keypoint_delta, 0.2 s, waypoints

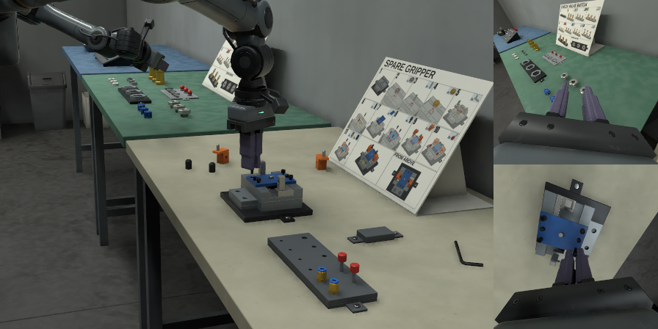R 14 365 1261, 0 100 -1, -66 -1 -75, 9. L -266 264 1989, 30 38 87, 85 32 -43, 29. Base. Camera 455, 0 28 96, 100 -2 0

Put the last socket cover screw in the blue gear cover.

R500504499495500494505500506 L500500500
